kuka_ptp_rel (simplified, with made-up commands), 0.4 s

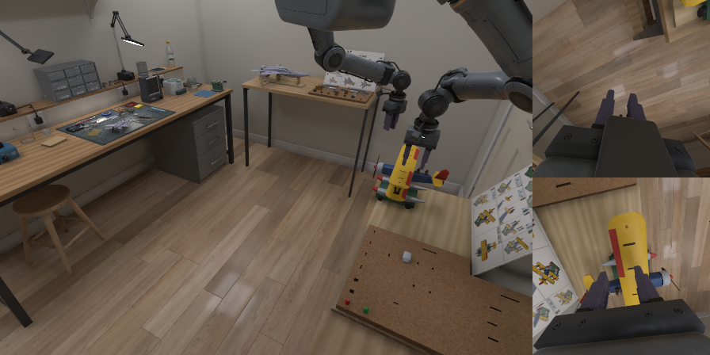R joints 40 34 -82 101 -73 -44 110, 313 -136 1028, 1 0 -100, -60 80 0, 46. L joints 24 5 -9 55 -36 -76 -45, 533 199 990, 0 0 -100, -100 -5 0, 26. Torso joints 757. Base. Camera -507 -730 1534, 35 76 -55, 91 -41 1

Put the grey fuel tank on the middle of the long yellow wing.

R: PTP_REL {A1 -7.94, A2 14.20, A3 -0.45, A4 9.17, A5 11.36, A6 -2.45, A7 -9.53}
R: GRIP(35.6)
L: PTP_REL {A1 0.12, A2 0.05, A3 -0.26, A4 -0.43, A5 0.24, A6 0.38, A7 -0.08}
SET_torso({t1 1.7})
